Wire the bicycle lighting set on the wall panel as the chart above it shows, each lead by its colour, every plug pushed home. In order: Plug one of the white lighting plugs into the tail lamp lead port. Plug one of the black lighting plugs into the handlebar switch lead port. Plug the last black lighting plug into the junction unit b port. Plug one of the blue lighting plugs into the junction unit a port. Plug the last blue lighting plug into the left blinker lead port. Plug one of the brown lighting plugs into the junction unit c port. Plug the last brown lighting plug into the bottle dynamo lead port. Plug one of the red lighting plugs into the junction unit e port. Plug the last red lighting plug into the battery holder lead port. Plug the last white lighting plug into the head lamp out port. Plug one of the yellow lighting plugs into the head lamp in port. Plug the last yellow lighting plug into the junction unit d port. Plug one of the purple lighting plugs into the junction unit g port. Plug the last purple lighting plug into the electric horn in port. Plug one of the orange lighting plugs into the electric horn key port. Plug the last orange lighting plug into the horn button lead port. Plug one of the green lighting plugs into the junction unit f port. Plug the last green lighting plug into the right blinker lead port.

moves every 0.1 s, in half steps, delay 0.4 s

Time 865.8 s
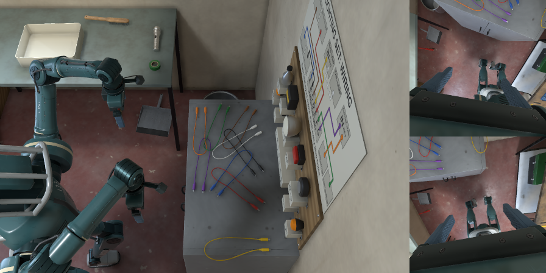C559 R445793371499600500509500400110e400752313 L424780450499600500508500400110e360756476

hold
R500494500 L500494500
R500482500e500482500 L500482500e500482500
R500466500e500464500 L500466500e500464500
R500452500e500454500 L500452500e500454500
R500448500e501456502 L500448500e501454497
R500450500e501456502 L500448500e501454496
R500454500e501456502 L500454500e499456498
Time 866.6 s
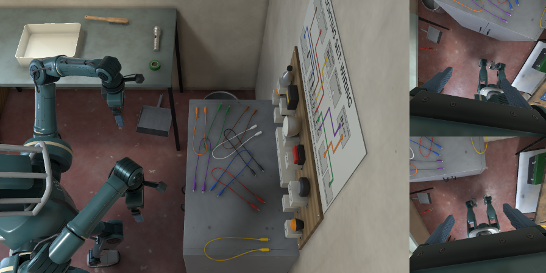C559 R445789371499600500509500400110e400749313 L425776450499600500508500400110e361752475

R500458500e500456500 L500458500e500458500
R500466500e499458498 L500466500e499460504
R500480500e501468496 L500482500e498472507
R500494500
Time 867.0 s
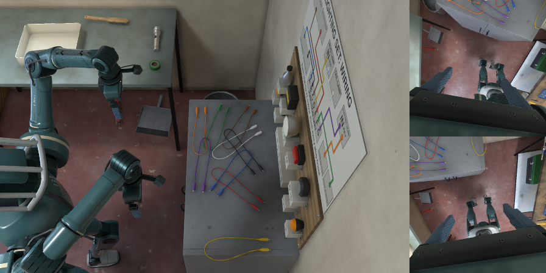C559 R445779371499600500509500400110e400739313 L425765450499600500508500400110e361742475

L500500500
hold
hold
hold
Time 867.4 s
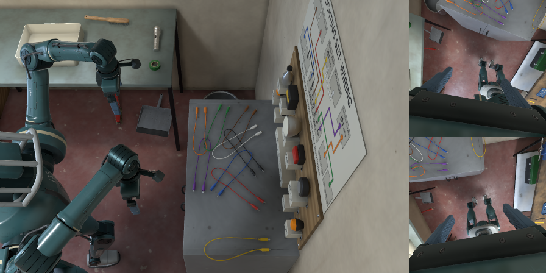C559 R445774371499600500509500400110e400733312 L424761450499600500508500400110e360736476

L499500503
L499500511501496497500
L498500526502492495500
L498500543504488492500e474502509
L495502561505484490500e462504513
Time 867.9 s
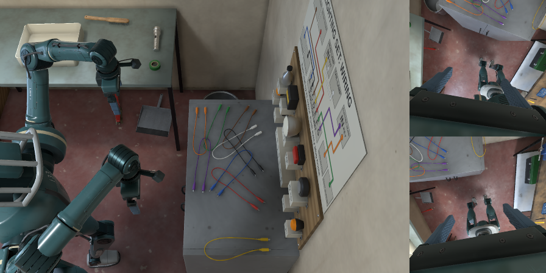C559 R445774371499600500509500400110e400733312 L424761450499600500508500400110e360736476

L490504575506478485500e453510518
L486508589507476485500e447516524
L482512601507474483500e441522526
L476518610507472483500e438528528
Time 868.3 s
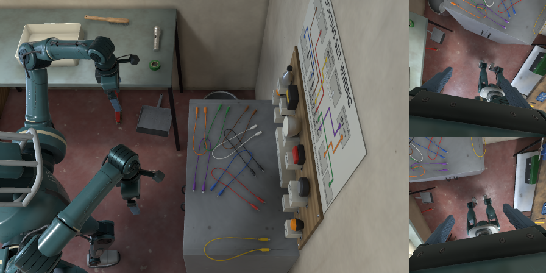C559 R445774371499600500509500400110e400733312 L424761457504600502515502401110e355737478

L469528614507472483500e436536530
L466538617507472485500e437542532
L465548615506474485500e439548531
L467558608504478486500e443554532
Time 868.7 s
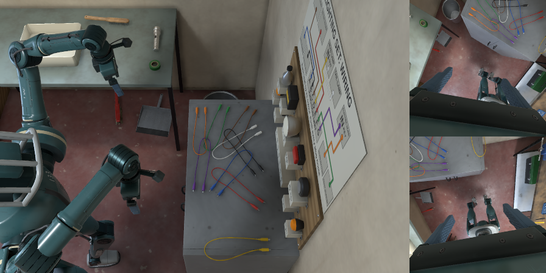C559 R445774371499600500509500400110e400733312 L420763476514599509533504406110e343742483

L470568599504482488500e450560532
L475578589505484490500e458564531
L483584575504488492500e465566529
L493584560502492493500e476566527
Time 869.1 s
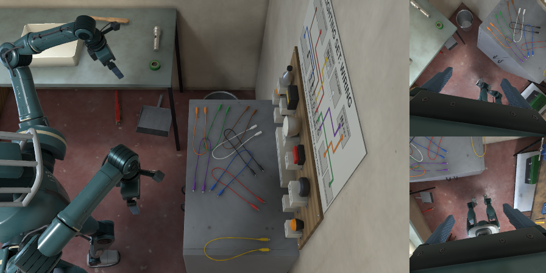C559 R445774371499600500509500400110e400733312 L412771501523596516551502414110e330752490

L500582544502498493500e483564525
L508578531504502494500e491560522
L517572519504504494500e496556520
L522564509504504494500e502552518
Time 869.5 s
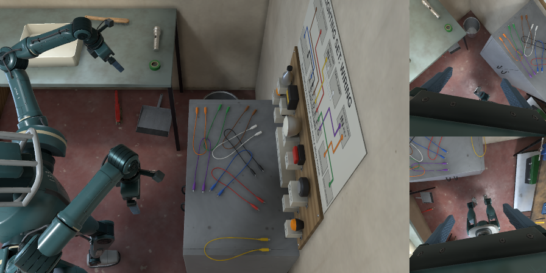C559 R445774371499600500509500400110e400733312 L407786517527594521560500420110e324763495

L524556502504506494500e507542514
L523546499503508497500e506532511
L520534495503508497500e505528509
L517526494503506497500e509522508
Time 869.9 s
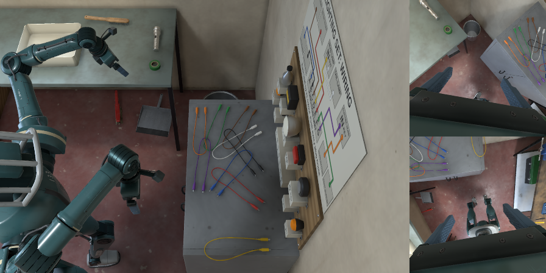C559 R445774371499600500509500400110e400733312 L409804525532592523559499419110e322778501

L513516495e504516505
L508510497
hold
hold
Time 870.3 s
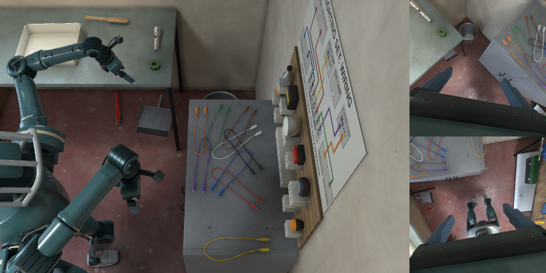C559 R445774371499600500509500400110e400733312 L413813525535591523556500417110e323783502

hold
B501501499
B503504494
L500500500500502500500 B508509485
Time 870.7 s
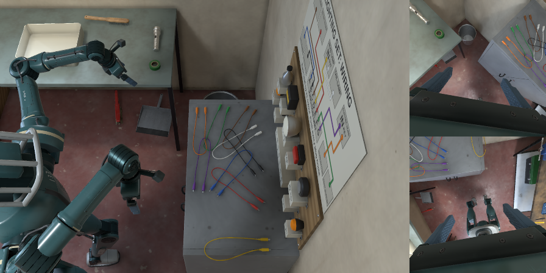C559 R445774371499600500509500400110e400733312 L415815525536590524555500416110e323785503

B514514475
L503502501500500500500 B519520467
B524524459
B528528452
B531531446
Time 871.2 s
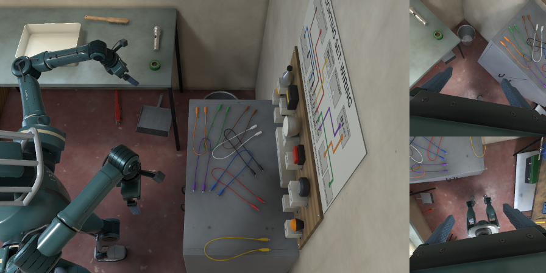C559 R446774370500600500506500400110e400733314 L421815525537590523552500414110e331785507

B533534442
B535535439
B536535438
B536535438
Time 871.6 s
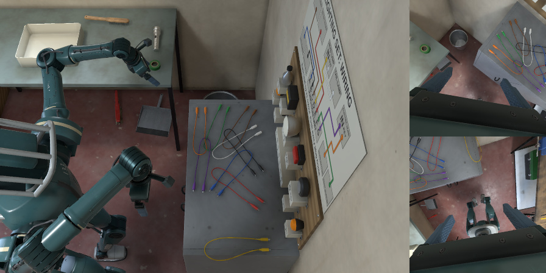C559 R455774368500600500493500400110e402733318 L449815525540590518541500409110e360785519

B534534440
B532532444
B529529449
B526526455
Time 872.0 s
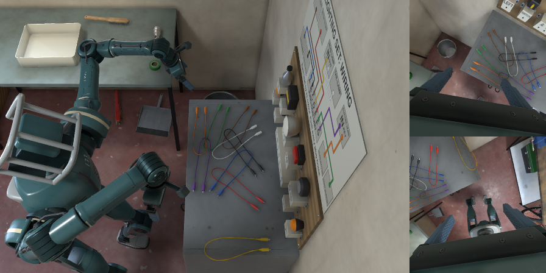C559 R467774364499600500476500403110e405733324 L489815519542590510524500403110e400785529

B521521462
B516517471
B511512480
B506506490
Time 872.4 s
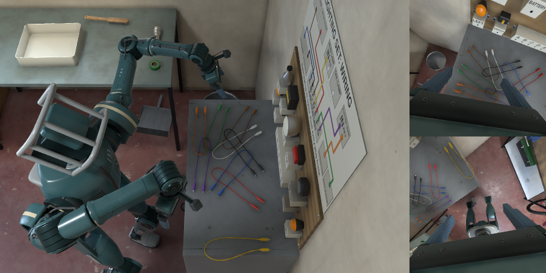C559 R476774358499600500460500408110e409733328 L523816508543590504508500400110e435785532

hold
hold
hold
hold
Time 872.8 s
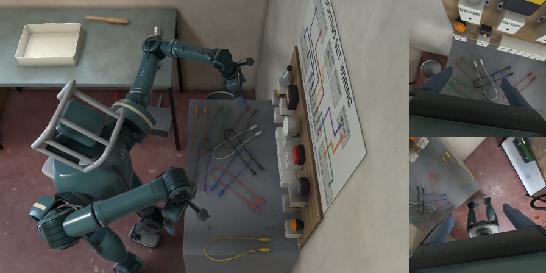C559 R480774354499600500454500411110e411733330 L538816500543590500501500400110e448785531

hold
hold
hold
R483500489 L504514494499494498491
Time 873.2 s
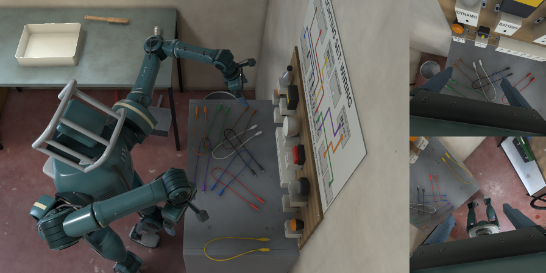C559 R480774354499600500453500412110e411733329 L538815500544590500500500400110e449785531

R466500474 L510532486499486496473
R445500457e450506445 L516552478500478494500
R431500447 L518566473501472491469
R426500443 L520580472501470491500
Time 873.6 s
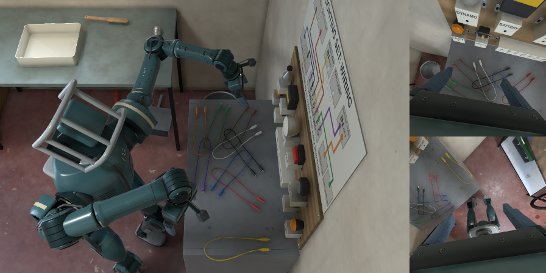C559 R480774354499600500453500412110e410733329 L539815500544590500501500400109e449785531

R421500442e431522435 L520588472499470492471
R421500442 L521592474499470492500
R422500440 L518594473501472491476
R421500440 L518594477502474493500
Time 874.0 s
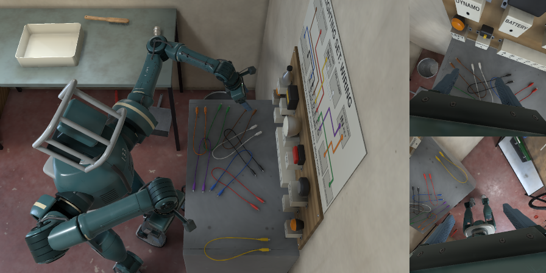C559 R468774344500600500453500412110e397734317 L542827495548587509518500402073e454786530

R422500444 L519594483502476495486
R432500449 L527588493501480496500
R443500456 L534582499501486496500
R457500468 L537564509501492497500
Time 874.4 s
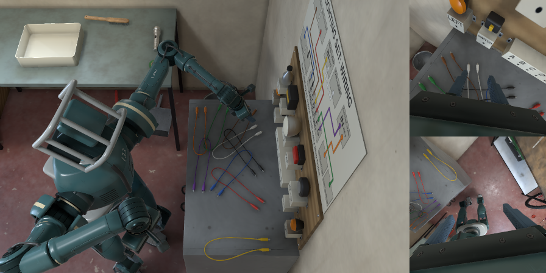C559 R452774332500600500453500412110e383741304 L547847490550584521538500408037e465792527

R472500480 L534544512
R486500490 L523524511
L513512508499500498500
hold
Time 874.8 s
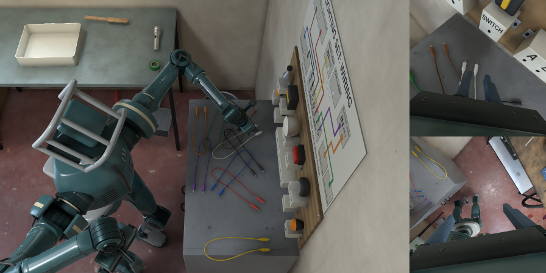C559 R440774322500600500453500412110e374747298 L552863489549582528549500413028e472799523

hold
hold
L504516507500496500500
L506534511500494500500
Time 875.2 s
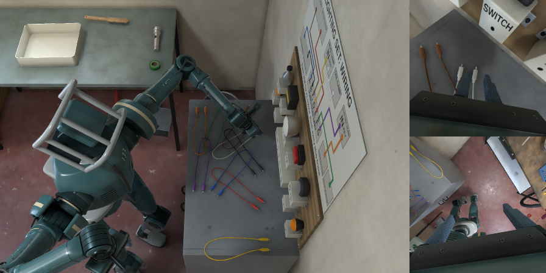C559 R436774319500600500453500412110e371749297 L558870492550582529551500414028e475803521

L503536509
L501526504
L500512500
hold
